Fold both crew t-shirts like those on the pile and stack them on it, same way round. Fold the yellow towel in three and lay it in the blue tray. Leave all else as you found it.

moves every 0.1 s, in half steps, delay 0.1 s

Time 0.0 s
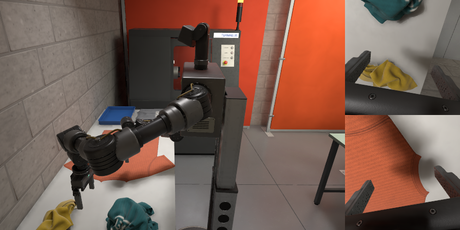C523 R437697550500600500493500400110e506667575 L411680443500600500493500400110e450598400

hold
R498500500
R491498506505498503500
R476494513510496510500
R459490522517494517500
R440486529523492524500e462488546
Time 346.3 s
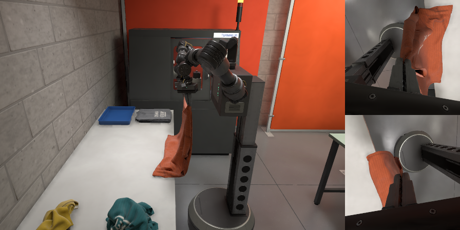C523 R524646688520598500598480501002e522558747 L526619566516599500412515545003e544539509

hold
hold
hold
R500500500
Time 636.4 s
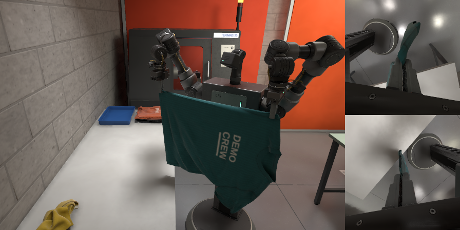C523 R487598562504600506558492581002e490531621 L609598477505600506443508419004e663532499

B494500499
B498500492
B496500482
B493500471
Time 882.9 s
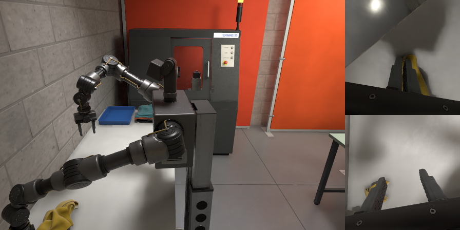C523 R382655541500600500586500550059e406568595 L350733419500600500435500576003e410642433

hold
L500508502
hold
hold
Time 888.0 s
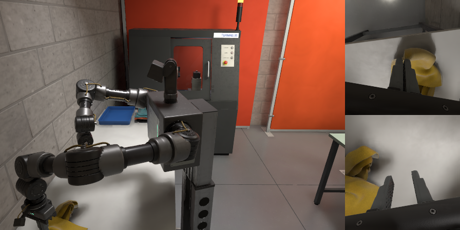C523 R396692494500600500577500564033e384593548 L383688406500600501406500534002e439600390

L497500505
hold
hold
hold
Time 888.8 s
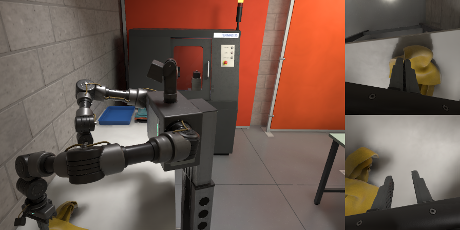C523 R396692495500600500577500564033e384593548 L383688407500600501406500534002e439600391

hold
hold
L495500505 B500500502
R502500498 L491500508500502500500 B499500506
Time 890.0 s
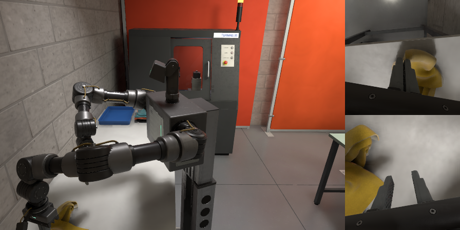C523 R401692483500600500569500573033e385593534 L387688403501600501405500531002e445601394

R500500502 L465498531500508500500 B497500516
R497500507 L469500528500506500500 B498500513
R494500513500502500500 L473500528500506500500 B498500508
R495500515500504500500 L476500525500506500500 B499500504
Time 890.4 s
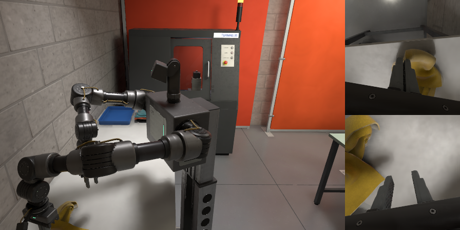C523 R404692478500600500565500576033e386593529 L387688402500600501405500531002e446602400

R495500517500504500500 L480500522
R497500515500504500500 L485498519500504500500
R498500511 L490500512
R499500504500502500500 L495498507
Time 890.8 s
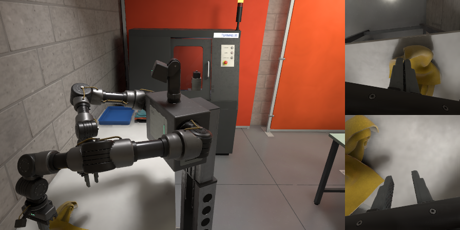C523 R403692480500600500566500575033e385593531 L384688406501600501406500533002e443603406

hold
hold
hold
R501504494500508500512
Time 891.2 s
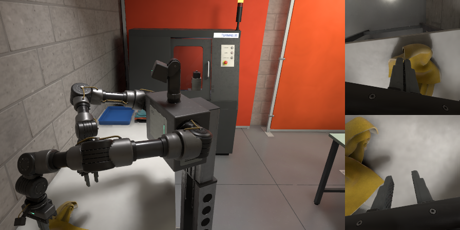C523 R403692481500600500567500574033e384594531 L383688407501600501406500534002e443603407

R499508486500516502500
R499516474498526502500
R500522465498532502500
R499528460498538502500
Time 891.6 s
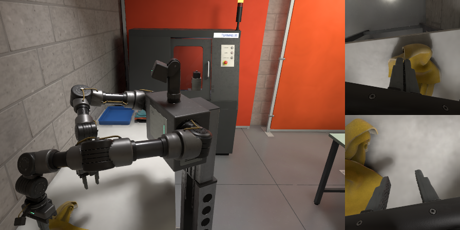C523 R403694478499600499575501566045e385595529 L383688407501600501406500534002e443603407

R498532458499542504500
R497536454499544504500
R497540454499544504500
R495542452499544504500
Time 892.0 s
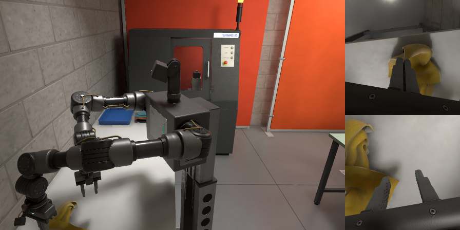C523 R403700469497600500590503542045e387602522 L383688407501600501406500534002e443603407

R495544452499544504500
R497548452498544502500
R495550452499542504500e532542451
R493554450499542504500
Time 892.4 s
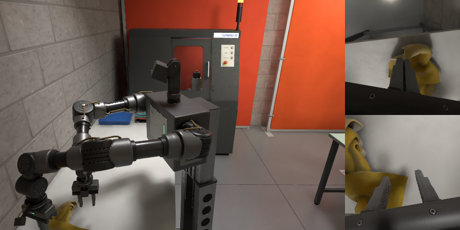C523 R402709460495600500599505515045e391611513 L383688407501600501406500534002e443603407

R492558449499542504500
R492560449499540504500
R491558453499536504500
R493548461499528504500
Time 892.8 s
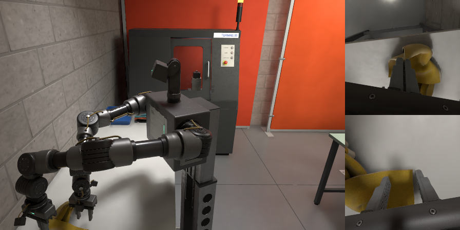C523 R400720450493600502599508488045e399621503 L383688407501600501406500534002e443603407

R494536471499522504500
R497520482
hold
R500502500498500500500
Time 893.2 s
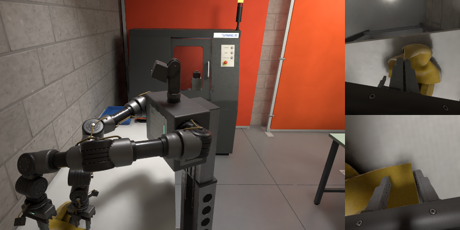C523 R399726445491600503596509475045e407628497 L383688407501600501406500534002e443603407

hold
hold
hold
R500512500
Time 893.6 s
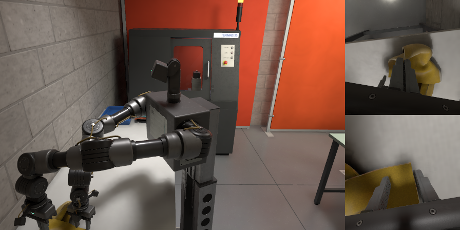C523 R399727445491600502596509475045e406629497 L383688407501600501406500534002e443603407

R500526500
R502536500
R502534500
R502522500
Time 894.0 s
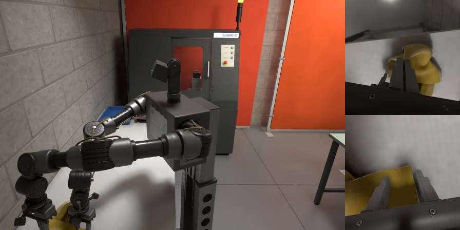C523 R399731445491600502596509475045e408632497 L383688407501600501406500534002e443603407

hold
hold
hold
R500502500
R500504500
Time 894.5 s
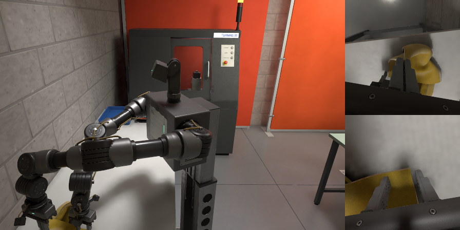C523 R399733445491600502596509475045e409634496 L383688407501600501406500534002e443603407

R500506500
R500506500
hold
hold
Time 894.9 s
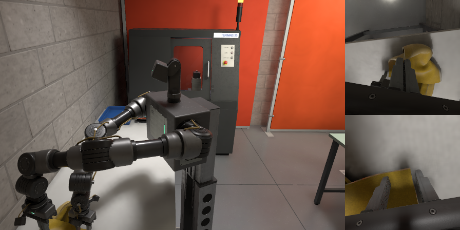C523 R399734445491600502596509475045e409634496 L383688407501600501406500534002e443603407

R500506500500500502489
R498506500
R494506503501502504500
R489504504501502506500
R487504505503502506497
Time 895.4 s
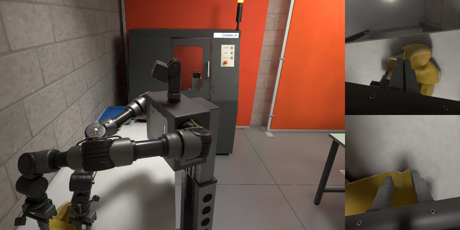C523 R400734445491600502596509475035e409634496 L383688407501600501406500534002e443603407

hold
hold
hold
R493504503501500504490
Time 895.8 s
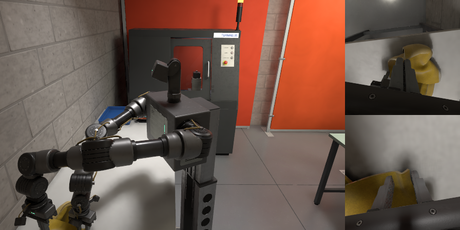C523 R399734445490599503596511475032e410634495 L383688407501600501406500534002e443603407

R489504504501500506500
R487504505501500508500
R483504505502500510500
R481502506502500510500
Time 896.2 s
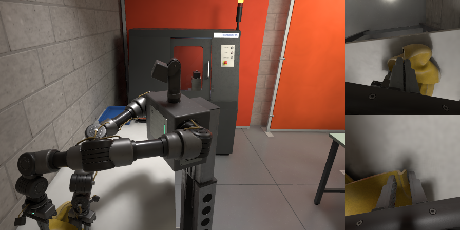C523 R398734445487599504596513475023e410634495 L383688407501600501406500534002e443603407

hold
R491504504
hold
hold
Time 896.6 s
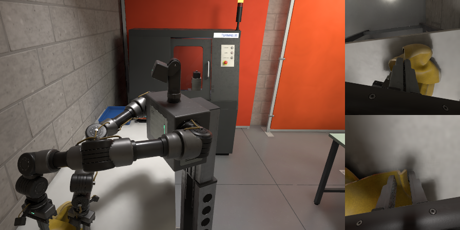C523 R396734446484599504595516475023e410634495 L383688407501600501406500534002e443603407

R494504503501500504492
R493504503501500506500
R493504503502500510500
R493504503502500510500
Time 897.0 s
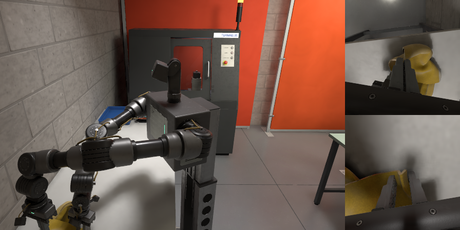C523 R396734446483598504595518475016e410634495 L383688407501600501406500534002e443603407

R494504501501500508500
hold
hold
R494506501500500502500
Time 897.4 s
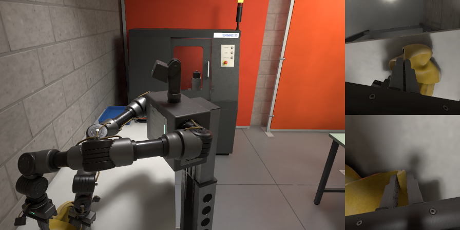C523 R396733446479598505594522475015e411634494 L383688407500600501406500534002e443603407

hold
R494506501500500502492
R494506501500500502492
R494506501500500502492
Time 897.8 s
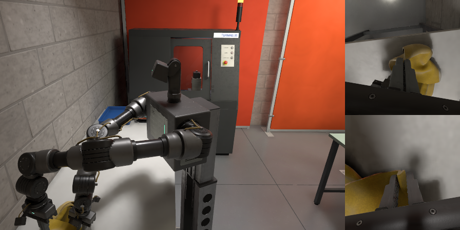C523 R396733446479598505594522475015e412634494 L383688407501600501406500534002e443603407

hold
hold
hold
hold
hold
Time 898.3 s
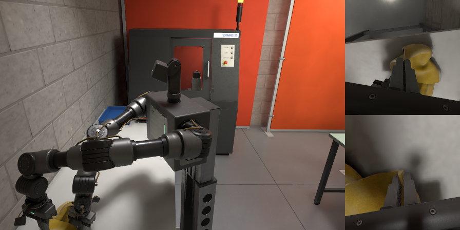C523 R395734446478597506594523475006e412634494 L383688407501600501406500534002e443603407

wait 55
R500494500500500498500
R500484500497498496500
R500472502497496493500
R501462506496496489500
R504456511496496489500
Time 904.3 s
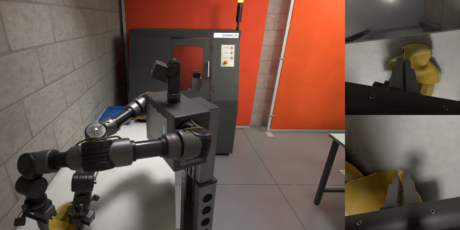C523 R395731446480598504595520476006e409632496 L383688407501600501406500534002e443603407

R505454515498494490500
R504456520498494490500
R502458524500494490500
R503462528500496492500
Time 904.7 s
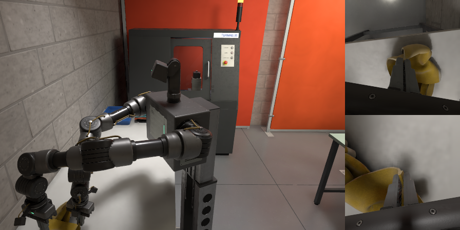C523 R396723449487599502597513479006e402626501 L383688407501600501406500534002e443603407

R504464530500496492500
R503472528499496494500
R502480524
R502488512500498498500
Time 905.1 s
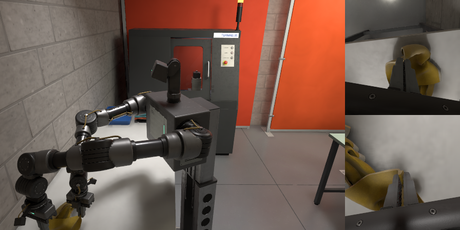C523 R396716454492600501598508482006e396621508 L383688407501600501406500534002e443603407

hold
R500500500
hold
hold
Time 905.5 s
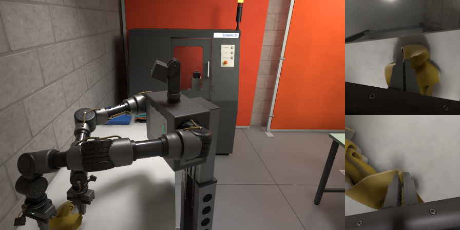C523 R396715456492600501598508483006e394620509 L383688407501600501406500534002e443603407

hold
R500490508500498498500 L503496506500498500500
R499480516500494498500 L508492509500494500500
R497464527499490496500e477464529 L515488514500490500500
